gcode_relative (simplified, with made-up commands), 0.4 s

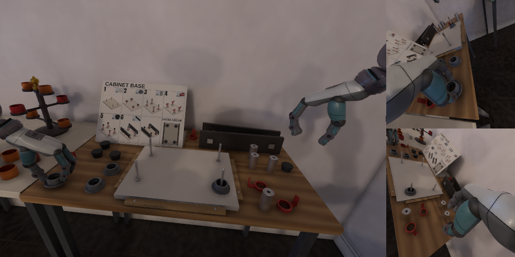R 843 -277 220, 0 0 -100, 53 85 0, 52, tips 21 22 153, 34 94 154, 9 94 154. L 530 457 34, -1 -1 -100, -64 77 0, 33, tips 21 -32 153, 34 -87 154, 9 -85 153. Camera 282 -114 436, 85 32 -43, 38 -93 5

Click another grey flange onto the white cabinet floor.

T1 G91 G1 X0.0 Y-0.1 Z0.0 A0.0 B0.0 C0.0 S51.4
T2 G91 G1 X46.8 Y-62.6 Z42.8 A0.0 B0.0 C0.0 S18.5
T2 M100 (thumb) 0.0 5.0 1.5
T2 M100 (index) 0.0 -3.0 0.5
T2 M100 (middle) 0.1 -2.5 0.4
